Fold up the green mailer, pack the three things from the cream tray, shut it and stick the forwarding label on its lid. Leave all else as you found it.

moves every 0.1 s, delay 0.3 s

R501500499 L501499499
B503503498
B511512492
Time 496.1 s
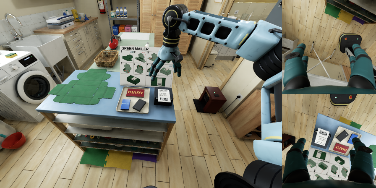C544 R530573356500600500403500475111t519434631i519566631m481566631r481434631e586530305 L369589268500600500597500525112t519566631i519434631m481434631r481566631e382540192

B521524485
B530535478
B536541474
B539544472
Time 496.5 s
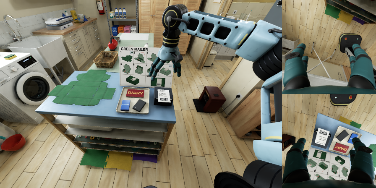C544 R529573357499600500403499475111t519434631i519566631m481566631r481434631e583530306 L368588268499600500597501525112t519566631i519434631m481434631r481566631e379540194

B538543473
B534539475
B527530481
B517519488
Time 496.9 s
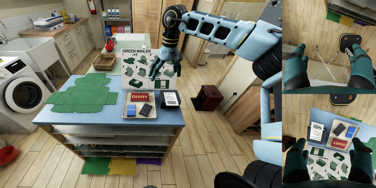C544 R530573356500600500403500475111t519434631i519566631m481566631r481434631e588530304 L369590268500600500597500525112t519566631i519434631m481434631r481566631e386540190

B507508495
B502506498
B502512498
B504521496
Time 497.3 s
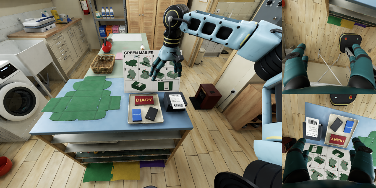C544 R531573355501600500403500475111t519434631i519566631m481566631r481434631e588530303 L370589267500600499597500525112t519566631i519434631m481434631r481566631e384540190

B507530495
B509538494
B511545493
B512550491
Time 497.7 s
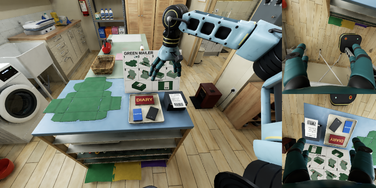C544 R529573356499600500403499475111t519434631i519566631m481566631r481434631e585530305 L368588268500600500597500525112t519566631i519434631m481434631r481566631e381540193

B513555490
B514559489
B515563489
B516565489
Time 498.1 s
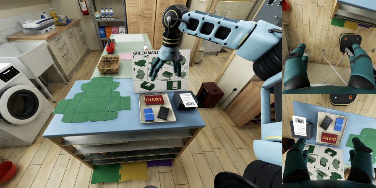C544 R530573356500600500403500475111t519434631i519566631m481566631r481434631e585530305 L369589268500600500597500525112t519566631i519434631m481434631r481566631e381540192

B516566488
B516566488
B516565488
B515562489
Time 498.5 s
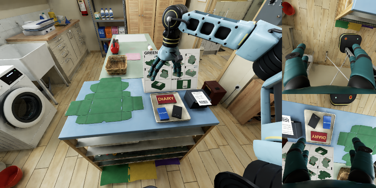C544 R530573356500600500403500475111t519434631i519566631m481566631r481434631e586530305 L369589268500600500597500525112t519566631i519434631m481434631r481566631e382540193

B514559490
B513555491
B512549491
B510542492
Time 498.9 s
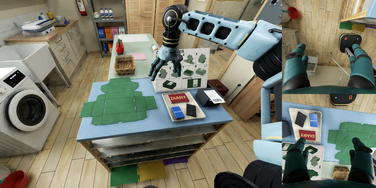C544 R530573356500600500403500475111t519434631i519566631m481566631r481434631e589530305 L369589268500600500597500525112t519566631i519434631m481434631r481566631e385540192

B508536494
B506528495
B505520496
B503512498
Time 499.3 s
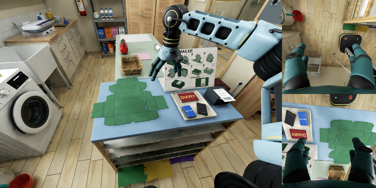C544 R530573356500600500403500475111t519434631i519566631m481566631r481434631e589530305 L370589268500600500597500525112t519566631i519434631m481434631r481566631e385540192

hold
hold
hold
hold
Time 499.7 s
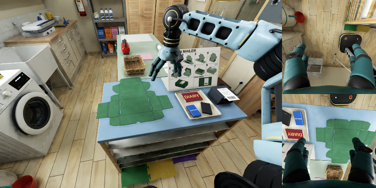C544 R531573356500600500403500475111t519434631i519566631m481566631r481434631e587530304 L370589268500600500597500525112t519566631i519434631m481434631r481566631e383540192

hold
R481507503502494502500 L505499514504484496500t500497500i500504500m500504500r500496500
R464515506505488503500 L512498529507468492500t500488500i500512500m500512500r500488500
R451522509507483505500 L517497540508456488500t500488500i500512500m500512500r500488500
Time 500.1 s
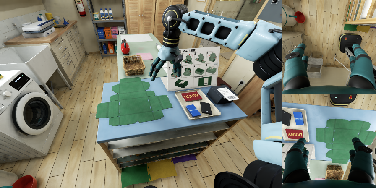C544 R530573356500600500403500475111t519434631i519566631m481566631r481434631e585530305 L369589268500600500597500525112t519566631i519434631m481434631r481566631e382540192

R447523510508482505500 L517498543508453486500t500489500i500511500m500511500r500489500
R447523510508482505500 L517498543507453484500t500489500i500511500m500511500r500489500
R447522509508482505500 L518497542506453483500t500489500i500511500m500511500r500489500
R448522509509482505500 L519497542504454481500t500489500i500511500m500511500r500489500
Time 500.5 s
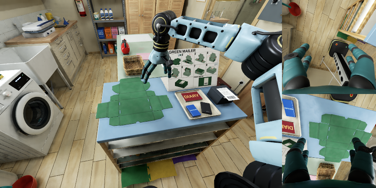C544 R518578359497600505408499462111t519434631i519566631m481566631r481434631e580531307 L373588278508599508581489558094t519555631i519445631m481445631r481555631e379544197

R450521508509483505500 L519497542503455480500t500489500i500511500m500511500r500489500
R465516506507488503500 L518497543502456478500t500489500i500511500m500511500r500489500
L518497543500456477500t500498500i500507500m500507500r500493500
L519497543499457475500t500492499i500512499m500512499r500488499
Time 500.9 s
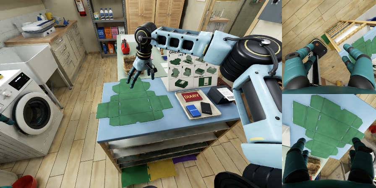C544 R497587363489599513420499441111t519434631i519566631m481566631r481434631e567535313 L380588295522595524526471592066t519540631i519458631m481458631r481542631e375555208

L520496543497458473500t500496500i500504500m500504500r500496500
L519497543496459472500t500490499i500513498m500513498r500487498
L518497543495460471500t500499500i500499500m500499500r500501500
L518498543494461469500t500501500i500499500m500499500r500501500e505515527
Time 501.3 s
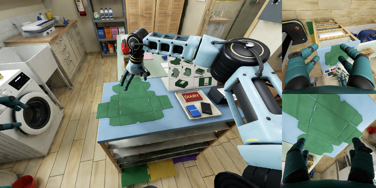C544 R493589364488598516423500436111t519434631i519566631m481566631r481434631e564536313 L386587309532588535475472593049t519533631i519468631m481468631r481532631e375562216

L518498543493462468500e506514525
L518498542492464466500t500502500e507514526
L518497542491465465500i500499500m500499500r500501500e508514527
L518498542489467464500
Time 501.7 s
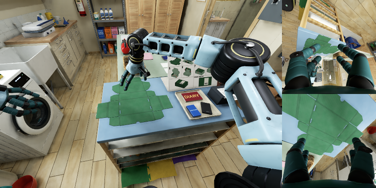C544 R492589364487598516423500436111t519434631i519566631m481566631r481434631e564536313 L392586326543576548425501566044t519530631i519470631m481470631r481530631e377570228

L518497543489469463500
L519498543488470462500
L519498543487472461500
L518498543486474460500
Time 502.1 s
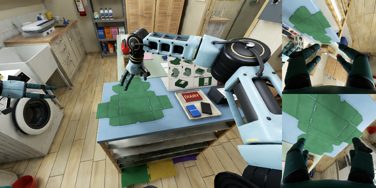C544 R492589364487598516423500436111t519434631i519566631m481566631r481434631e564536313 L398585340551565557414537534046t519531631i519469631m481469631r481531631e379574235

L518498543485476459500
L518498543484478458500
L517498540485480460500
L512498528490486472500
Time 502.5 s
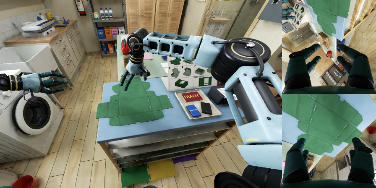C544 R492589364487598516423500436111t519434631i519566631m481566631r481434631e564536313 L404584355558549565436577499046t519531631i519469631m481469631r481531631e384578245

hold
L502499503499497496500
hold
hold
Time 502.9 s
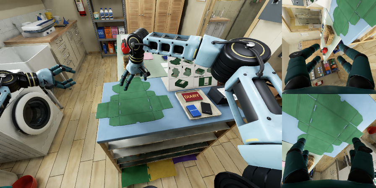C544 R492589363487598516423500436111t519434631i519566631m481566631r481434631e564536312 L409584368562535570476594475046t519531631i519469631m481469631r481531631e390580255

hold
hold
L502499498
R502499498
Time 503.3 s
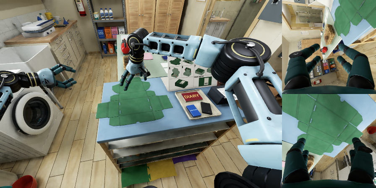C544 R492589363487598516423500436111t519434631i519566631m481566631r481434631e564536313 L409584369561534571478594474046t519531631i519469631m481469631r481531631e391581256

L502498497
hold
hold
hold
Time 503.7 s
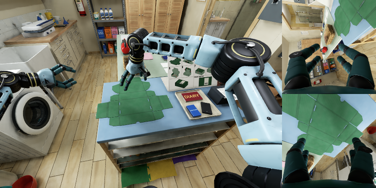C544 R493589363487598516423500436111t519434631i519566631m481566631r481434631e564536313 L409584368561534571478594474046t519531631i519469631m481469631r481531631e391581255

R501500499 L501500499
R501504499e498503500 L501504499e502504503
R501512499e498511500 L501511499e502512503
R501521499e498520500 L501520499e502520503
R501528499e499527501 L501528499e502526502
R501529499e499528501 L501529499e502527502
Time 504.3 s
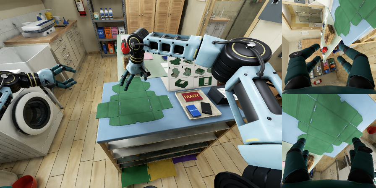C544 R493589363487598516423500436111t519434631i519566631m481566631r481434631e565536313 L409584368561534571478594474046t519531631i519469631m481469631r481531631e391581255

R501528499e499527501 L501528499e502526502
R502524499e499525500 L502523499e502524503
R502523499e499525500 L502523499e501524503
R501523499e498526500 L501523499e501524503
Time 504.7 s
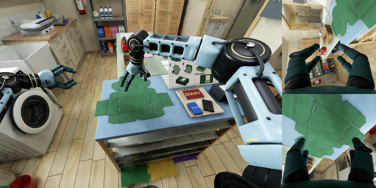C544 R493591363487598516423500436111t519434631i519566631m481566631r481434631e565536313 L409585368561534571478594474046t519531631i519469631m481469631r481531631e391582255

R501520499e498526500 L501520499e501524503
R501513499e498519500 L501512499e501517503
hold
L501500498
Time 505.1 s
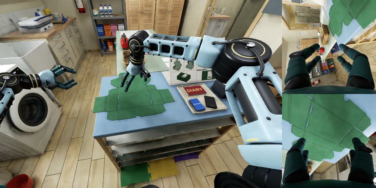C544 R493591363487598516423500436111t519434631i519566631m481566631r481434631e565536313 L410585368561534571478594474046t519531631i519469631m481469631r481531631e391582255

hold
hold
hold
R501516498 L501512498
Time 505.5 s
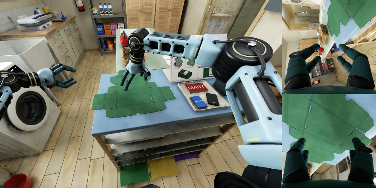C544 R493589363487598516423500436111t519434631i519566631m481566631r481434631e565535313 L410583368561534571478594474046t519531631i519469631m481469631r481531631e391581255

R501532497 L502524497
R502545496 L502534497
R502547496 L502536497
R502544496500500501500 L501537497
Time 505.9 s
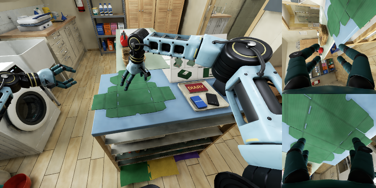C544 R493590363487598516423500436111t519434631i519566631m481566631r481434631e565536313 L409584368561534571478594474046t519531631i519469631m481469631r481531631e391581255

R502539496 L501536497499500501500
R502530497 L501536497
R501523498 L502536497
R501518499 L501536497
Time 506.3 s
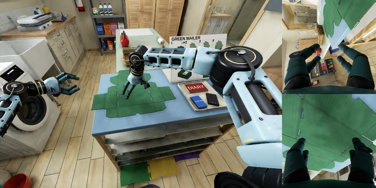C544 R493606362487598516423500436111t519434631i519566631m481566631r481434631e566542314 L410597367561534571478594474046t519531631i519469631m481469631r481531631e392586253

R500515499 L502534497
R501510499 L501523497
L501512498
hold
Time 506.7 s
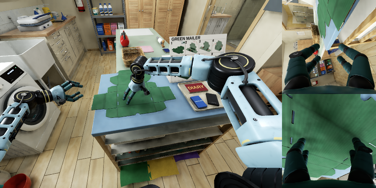C544 R493615362487598516423500436111t519434631i519566631m481566631r481434631e566546315 L410610367561535571477594473046t519531631i519469631m481469631r481531631e394590253

L501500500
hold
R501505499
R499506496500499500500
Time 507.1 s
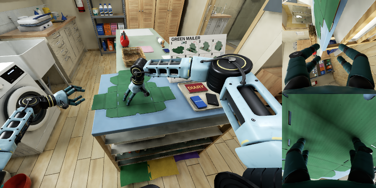C544 R493617362487598516423500437111t518433631i519566631m481566631r481434631e565547316 L410616367561535571477594473046t519531631i519469631m481469631r481531631e396592254

R496507492t501501501
R493507487500498500500
R490507483501497500500t501503501
R489506481t501506502
R488506481501497499500t501508503
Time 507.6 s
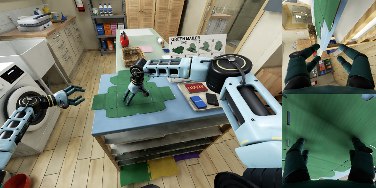C544 R492617361486598515423499436111t518430630i519566631m481566631r481434631e565547315 L410616367561535571477594473046t519531631i519469631m481469631r481531631e396592253

R488506481
R488506481500497500500t500508503
R488506481500497500500t500509503i500497501
R488506481500497500500i500497502
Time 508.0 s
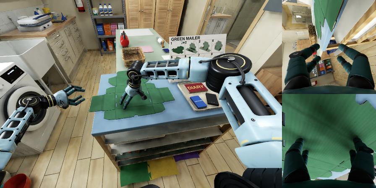C544 R488617356486598516425500434111t519430630i519568630m481566631r481434631e564546316 L410616367561535571477594473046t519531631i519469631m481469631r481531631e396592254

R487506481500497500500t500510504e491498500
R487506481t500510504i500496502
R487506481501497500500t500511504i500495502
R488506481t501511504
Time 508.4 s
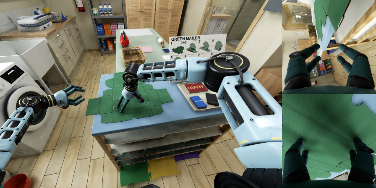C544 R484617349486598515427500431111t518431630i519568630m481566631r481434631e562545316 L410616367561535571477594473046t519531631i519469631m481469631r481531631e396592254

R488506481500497500500t501511504i500494502
R488507481500497500500t501511504
R488507481500497500500i500494503
R488507481500497501500i500494503
